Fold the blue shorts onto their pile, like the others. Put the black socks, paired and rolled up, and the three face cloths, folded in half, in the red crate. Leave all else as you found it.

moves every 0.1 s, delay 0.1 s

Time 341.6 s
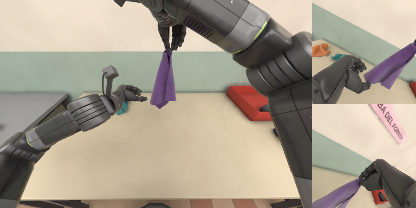C540 R512521361516593534538462584000t513539625i523551626m502550626r487547622l472549609e562517299 L486563341573548549555501416038t515480625i521427625m504427626r488426622l473424609e398580291 E500534

R494497501500508500500e482491496 L508498496500495499500
R494498501500507500500e483493496 L507498496500496500500
R495498501501506500500e486494496 L507498497499497500500
L505499498
L502499499500499500500
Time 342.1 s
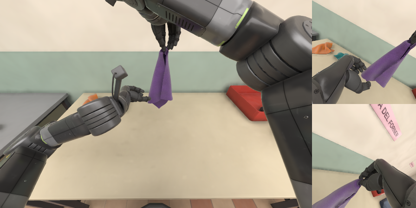C540 R509521362520592532549462579000t513539625i523551626m502550626r487547622l472549609e555513297 L489562339570547554561500421038t515480625i521427625m504427626r488426622l473424609e404579295 E500534

hold
hold
hold
hold
L502499498
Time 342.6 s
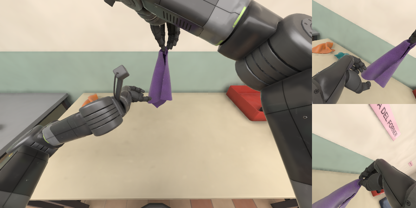C540 R509521362520592532549462579000t513539625i523551626m502550626r487547622l472549609e555513297 L489562339570547554561500421038t515480625i521427625m504427626r488426622l473424609e404580295 E500534

L503499498
hold
hold
hold
hold
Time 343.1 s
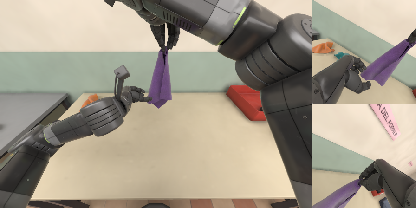C540 R509521362520592532549462579000t513539625i523551626m502550626r487547622l472549609e555513297 L490562339570547554561500421038t515480625i521427625m504427626r488426622l473424609e405580295 E500534

hold
hold
hold
hold
hold
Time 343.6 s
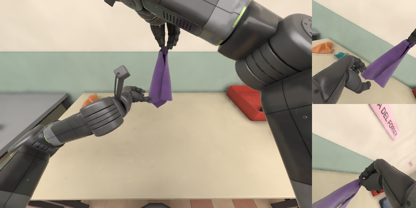C540 R509521362520592532549462579000t513539625i523551626m502550626r487547622l472549609e555513297 L490562339570547554561500421038t515480625i521427625m504427626r488426622l473424609e405580295 E500534

hold
hold
hold
hold
hold
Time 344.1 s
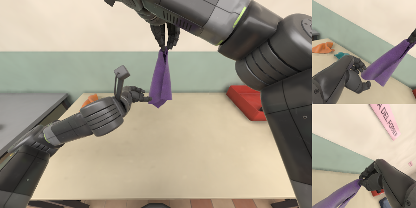C540 R509521362520592532549462579000t513539625i523551626m502550626r487547622l472549609e555513297 L490562339570547554561500421038t515480625i521427625m504427626r488426622l473424609e405580295 E500534

hold
hold
hold
hold
hold
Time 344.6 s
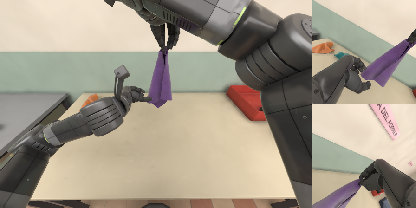C540 R509521362520592532549462579000t513539625i523551626m502550626r487547622l472549609e555513297 L490562339570547554561500421038t515480625i521427625m504427626r488426622l473424609e405580295 E500534

hold
hold
hold
hold
hold
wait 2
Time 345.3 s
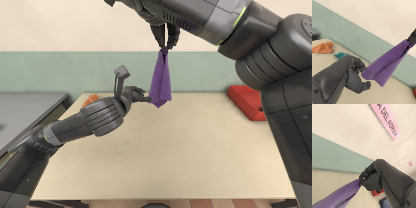C540 R509521362520592532549462579000t513539625i523551626m502550626r487547622l472549609e555513297 L490562339570547554561500421038t515480625i521427625m504427626r488426622l473424609e405580295 E500534

hold
hold
hold
hold
hold
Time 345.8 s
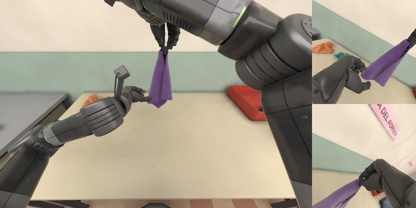C540 R509521362520592532549462579000t513539625i523551626m502550626r487547622l472549609e555513297 L490562339570547554561500421038t515480625i521427625m504427626r488426622l473424609e405580295 E500534

hold
hold
hold
hold
hold
hold
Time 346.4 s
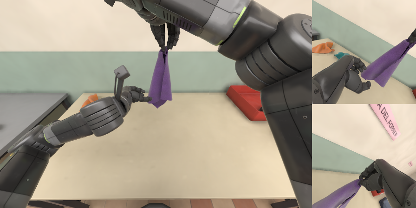C540 R509521362520592532549462579000t513539625i523551626m502550626r487547622l472549609e555513297 L490562339570547554561500421038t515480625i521427625m504427626r488426622l473424609e405580295 E500534

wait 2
L504502500500501500500
L507505501500502500500
L509507502500504500500
L510508503500504500500
L510509505500504500500
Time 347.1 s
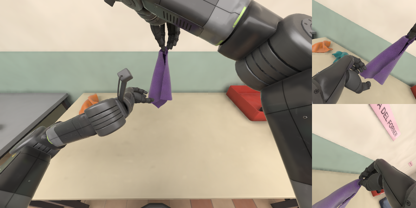C540 R509521362520592532549462579000t513539625i523551626m502550626r487547622l472549609e555513297 L493566341572547550557500418038t515480625i521427625m504427626r488426622l473424609e405582295 E500534

L511509506500505500500
L510509507500505500500
L510508508500505500500
L510506509501504500500e500502499
L510505509501503500500e502500500
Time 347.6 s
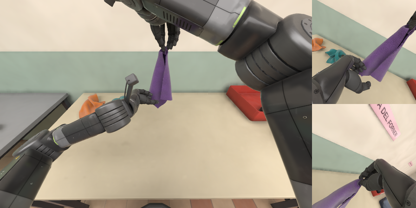C540 R509521362520592532549462579000t513539625i523551626m502550626r487547622l472549609e555513297 L498570344576547545551500414038t515480625i521427625m504427626r488426622l473424609e406585294 E500534

L509504511
L508503511
L507502512
L506501511
L505500510
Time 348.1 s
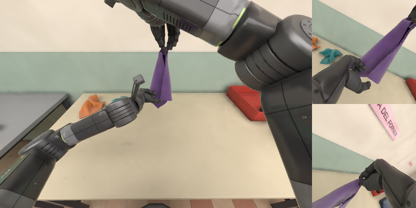C540 R509521362520592532549462579000t513539625i523551626m502550626r487547622l472549609e555514297 L502572351577547544550500413038t515480625i521427625m504427626r488426622l473424609e408585295 E500534

L504500508
L503499505
hold
hold
hold
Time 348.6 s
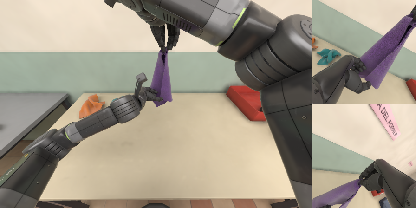C540 R509521362520592532549462579000t513539625i523551626m502550626r487547622l472549609e555514297 L503573354577547544550500413038t515480625i521427625m504427626r488426622l473424609e410585296 E500534

hold
L500499499
hold
hold
hold
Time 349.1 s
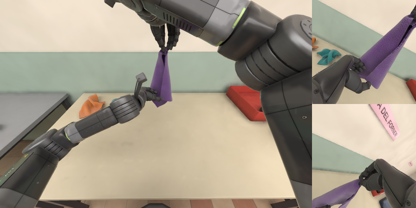C540 R509521362520592532549462579000t513539625i523551626m502550626r487547622l472549609e555513297 L503573354577547544550500413038t515480625i521427625m504427626r488426622l473424609e410586296 E500534

hold
hold
hold
hold
hold
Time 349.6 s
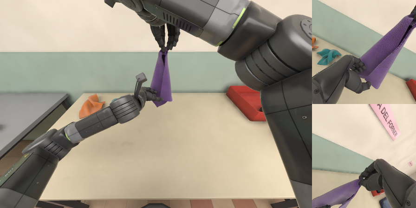C540 R509521362520592532549462579000t513539625i523551626m502550626r487547622l472549609e555514297 L503573354577547544550500413038t515480625i521427625m504427626r488426622l473424609e410586296 E500534

hold
hold
hold
L504498498
L508498498
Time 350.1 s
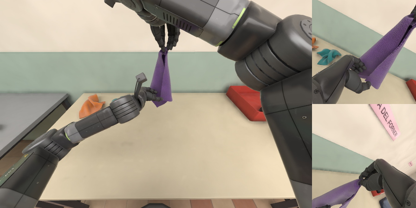C540 R509521362520592532549462579000t513539625i523551626m502550626r487547622l472549609e555514297 L503572353577547544550500413038t515480625i521427625m504427626r488426622l473424609e410586296 E500534

L511498498
L513498498
L514497498e510497507
L513497498
L511497499499500500500
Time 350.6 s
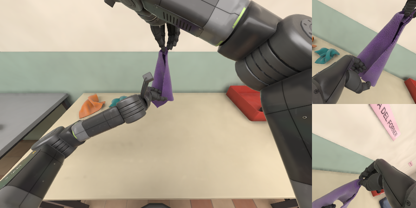C540 R509521362520592532549462579000t513539625i523551626m502550626r487547622l472549609e555513297 L509572353577547544550500413038t515480625i521427625m504427626r488426622l473424609e415584299 E500534

L509498499
L506498498
hold
hold
L500499499
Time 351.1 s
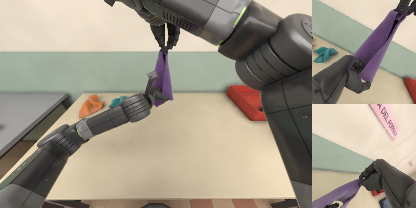C540 R509521362520592532549462579000t513539625i523551626m502550626r487547622l472549609e555513297 L511571353577547544550499413038t515480625i521427625m504427626r488426622l473424609e418584300 E500534

hold
hold
L501499499501500500500t500498500m500502500r500502500l500501500
Lt500494500i500504501m500506500r500506500l500505500
L501499499i500504501
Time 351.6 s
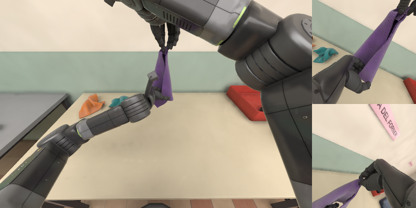C540 R509521362520592532549462579000t513539625i523551626m502550626r487547622l472549609e555513297 L511571353577547544550500413035t515478625i521427625m504429626r488428622l472426609e418585300 E500534

Lt500494500i500505500m500506500r500506500l500505500
Lt500495500i500508500m500506500r500506500l500505500
Lt500495500m500506500r500506500l500505500
Lt500495500i500506500m500506500r500506500l500505500
L501499499t500495500i500507500m500506500r500506500l500505500
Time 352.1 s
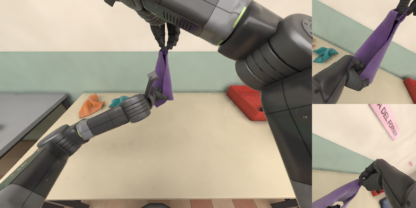C540 R509521362520592532549462579000t513539625i523551626m502550626r487547622l472549609e555513297 L511571353577547544550500413016t515469625i521438626m504439626r488438622l472434609e418585300 E500534

Lt500495500i500507500m500506500r500506500l500505500
Lt500495500i500507500m500506500r500506500l500505500
Lt500495499i500508499m500506499r500506500l500505500
Lt500495500i500508499m500506499r500506500l500505500
Lt500495500i500507499m500506500r500506500l500505500
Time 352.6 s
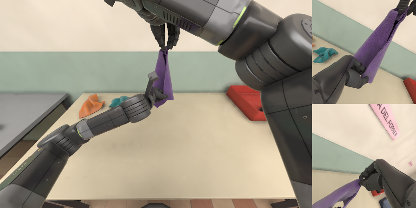C540 R509521362520592532549462579000t513539625i523551626m502550626r487547622l472549609e555513297 L511571353577547544550500413002t515464624i521447626m504447625r487446622l472441609e418585300 E500534

Li500506498m500505500r500506499l500505500
Lt500492499m500505499r500505499l500505500
Lt501488496i499508497m500503498l500507500
Lt503475490i498514494m501506496
Lt504465483i497520491m501509494
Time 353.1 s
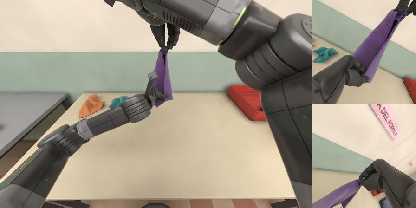C540 R509521362520592532549462579000t513539625i523551626m502550626r487547622l472549609e555513297 L511571353577547544550500413000t515463625i522449626m504450626r487453621l472450609e418585300 E500534

Lt505463481i497521490m501510494
hold
hold
hold
hold
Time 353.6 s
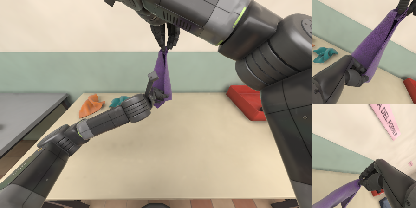C540 R509521362520592532549462579000t513539625i523551626m502550626r487547622l472549609e555513297 L511571353577547544550500413000t514462625i521449626m504450625r487453621l472451609e418585300 E500534

hold
hold
hold
hold
hold
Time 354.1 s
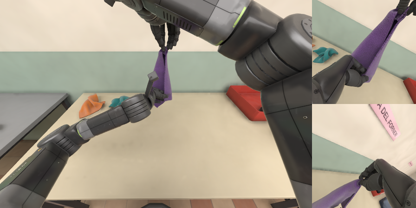C540 R509521362520592532549462579000t513539625i523551626m502550626r487547622l472549609e555513297 L511571353577547544550500413000t514462625i521449626m504450625r487453621l472451609e418585300 E500534

hold
hold
hold
hold
hold
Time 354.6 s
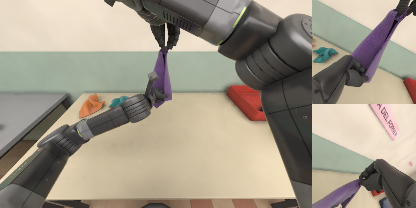C540 R509521362520592532549462579000t513539625i523551626m502550626r487547622l472549609e555513297 L511571353577547544550500413000t514462625i521449626m504450625r487453621l472451609e418585300 E500534

hold
hold
hold
hold
hold
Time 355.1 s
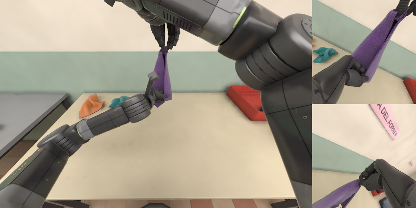C540 R509521362520592532549462579000t513539625i523551626m502550626r487547622l472549609e555513297 L511571353577547544550500413000t514462625i521449626m504450625r487453621l472451609e418585300 E500534

hold
hold
hold
hold
hold
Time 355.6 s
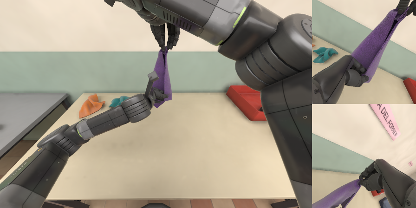C540 R509521362520592532549462579000t513539625i523551626m502550626r487547622l472549609e555513297 L511571353577547544550500413000t514462625i521449626m504450625r487453621l472451609e418585300 E500534

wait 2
R504499498500499501500 L496498499501502501500
R507499497500498501500e512497498 L492497499502504503500
R509500496501497501500e516495497 L488496498503505505500
R510500496502496501500e519496497 L487495498503506505500
R511501496501495502500e521498497 L485495498503506506500
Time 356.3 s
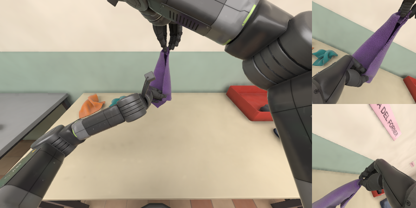C540 R512521361518592535546461580000t513539625i523551626m502550626r487547622l472549609e561512296 L507571353577550540544506410000t514462625i521449626m504450625r487453621l472451609e411583298 E500534

R512502496501495502500e522499497 L484493499504507506500
R512503496502495502500e523499496 L483493499504507507500
R512503495502495502500e523500496 L482492499504508507500
R513504494502494502500e524503497 L482491498504509508500
R513506494502494502500e526506497 L481489498505509509500
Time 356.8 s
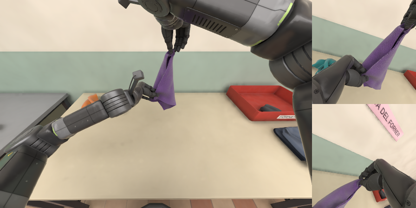C540 R517523360511592539539460583000t513539625i523551626m502550626r487547622l472549609e573512294 L498567352575557534530517406000t515462625i521449626m504450625r487453621l472451609e399577293 E500534

R513508494502494502500 L481488499505509509500
R512509494502493502500 L481488499505509509500
R511510494502493503500 L482487500505510509500
R511511494502494503500 L482485500505510509500
R510512493502494502500 L482483500505510509500
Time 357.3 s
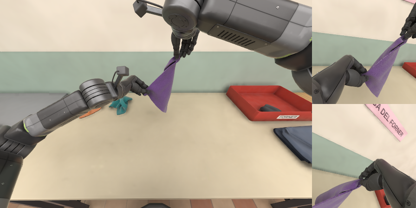C540 R522528358503590543532459585000t513539625i523551626m502550626r487547622l472549609e587518292 L489563352571565528512528405000t515461625i521449626m504450625r487453621l472451609e389569287 E500534

R508512493502494502500 L484482499506510509500
R506512494502494502500 L485482499506510509500
R504512494502494502500 L486482500505509509500
R503512494501495502500 L488481500505509509500e495482496
R502511494501495502500e513514499 L490482500505509508500
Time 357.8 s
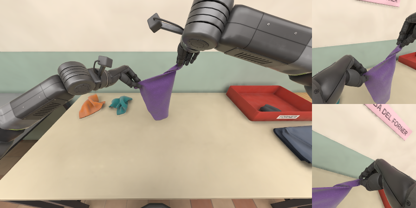C540 R525535355496589546524456587000t513539625i523551626m502550626r487547622l472549609e596524291 L480554353564573523490537408000t515461625i521449626m504451625r487453621l472451609e384560283 E500534

R502510495502495501500e510514500 L492483500504508508500
R502510495502496501500 L492484500504508507500
R502509495501496501500 L494484500504507507500
R502508495501497501500 L494486499503506506500
R502507496501497501500 L495486499503505505500
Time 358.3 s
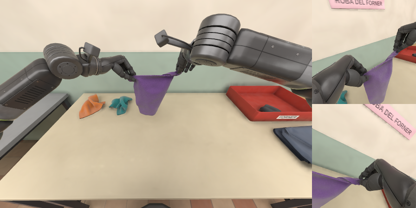C540 R525541353490587547518455587000t514539625i523551626m502550626r487547622l472549609e601530290 L476547353557580520472541413000t515461625i521449626m504451625r487453621l472451609e384555284 E500534

R502506497 L496488499503505504500
R502504498500499500500 L498492499502503503500
L498496500
hold
hold
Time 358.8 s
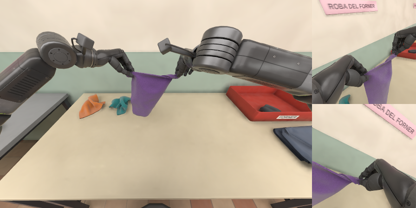C540 R524543352487587548516454587000t514539625i523551626m502549626r487547622l472549609e602532290 L475543353554582519465542416000t515461625i521448626m504451625r487453621l472451609e384554284 E500534

hold
hold
hold
R503499500500500500500 L499498499
R505500500500498501500 L501495499501498502500
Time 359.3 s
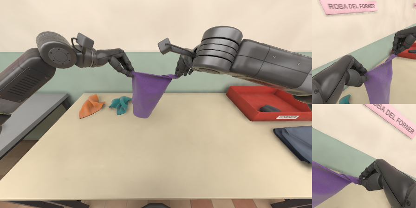C540 R524543352487587548516454587000t514539625i523551626m502549626r487547622l472549609e602532290 L475543353554582519465542416000t515461625i521448626m504451625r487453621l472451609e384554284 E500534

R506501500500497502500 L504491500501496504500
R507502500500495504500 L506487500502494506500
R508503500500494505500 L508484500502493507500
R508503500500492506500 L510482500503492508500
R507503501500492506500 L511481500503492509500
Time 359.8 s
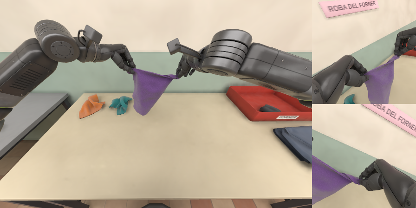C540 R526544352475585546511455589000t514539625i523551626m502549626r487547622l472549609e609537286 L478538354543586527469542415000t515461625i521449626m504451625r487453621l472451609e389547289 E500534

R506505501499491507500 L511481501503491509500
R504506501499490508500 L511481502503491510500
R503507502499490508500 L512480502503491510500
R502507503500491507500 L513481502503491510500
R501507503500491507500 L512482502503491510500e526471507
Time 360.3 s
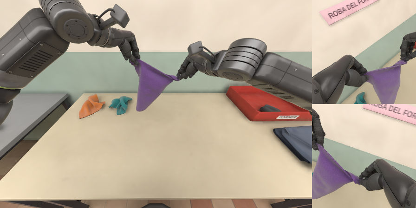C540 R527547353459582540503457590000t514539625i523551626m502550626r487547622l472549609e616545281 L483530355525590535474541413000t515461625i521449626m504451625r487453621l472451609e401534294 E500534

R499507503499491507500 L512483502503491509500
R498507503499492507500 L511484502503492508500
R497507503500492506500e505507495 L509486502503493508500
R497507503500493505500 L507488502503495507500
R498505502500495504500 L506490501502496505500
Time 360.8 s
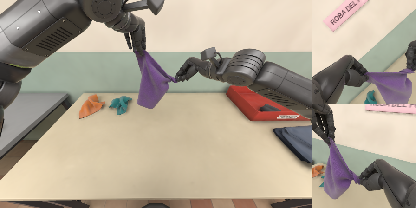C540 R525551355443576532494457590000t514539625i523551626m502550626r487547622l472549609e618549278 L488522357504591542480542411000t515460625i521448626m504451625r487453621l472451609e412523296 E500534

R498504501 L503493500501497503500
hold
hold
hold
L498498499
